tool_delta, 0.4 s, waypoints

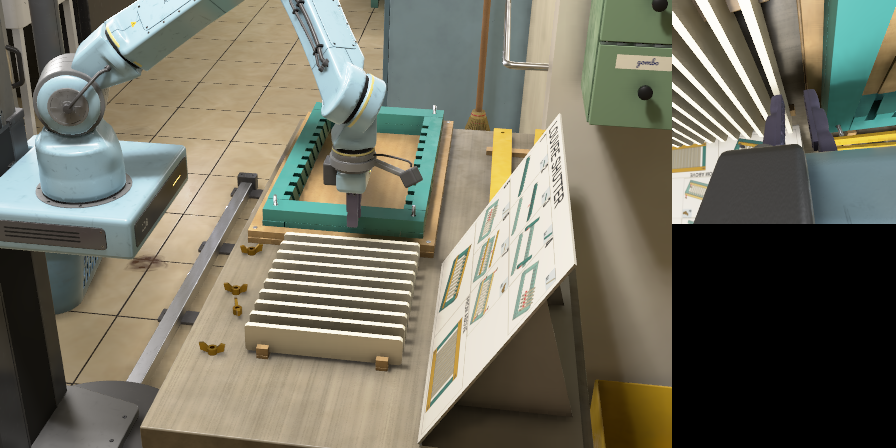R 28 696 1315, 1 100 1, 17 -1 99, 20. Base. Camera 773, 0 47 88, 100 0 0

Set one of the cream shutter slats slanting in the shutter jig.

R500483505501501500500 B500500500
